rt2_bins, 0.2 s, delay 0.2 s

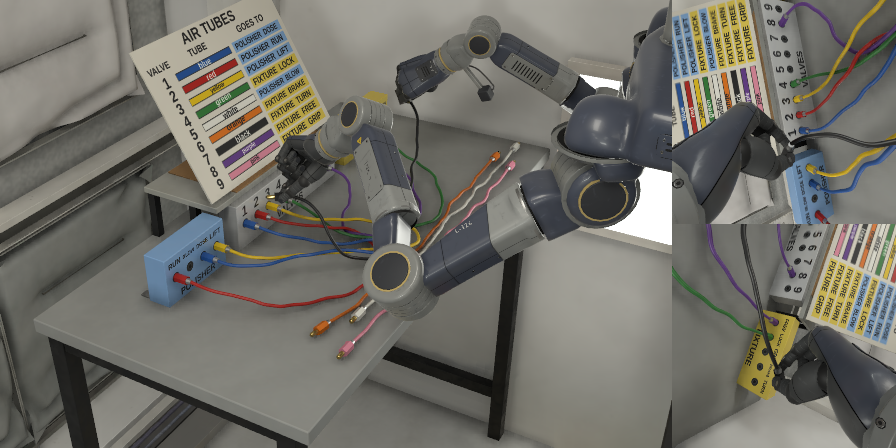R 626 -332 141, 54 -53 -66, 56 81 -19, 1, tips 16 35 124, 16 57 126, 6 45 62, -10 43 56, -22 42 50. L 630 153 139, 47 49 -73, -63 77 12, 1, tips 14 -36 124, 16 -58 126, 7 -45 63, -10 -43 56, -22 -42 51. Base. Camera -170 1330 933, 44 -74 -52, -87 -50 -1

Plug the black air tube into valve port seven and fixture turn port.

0 136 117 123 126 129 153 255 127 124 130 127 132 131 128 128 128 128 128 128 128 128 128 136 91 122 125 124 100 255 128 128 128 128 128 128 128 128 128 128 128 128 128 128 128 128 128 128
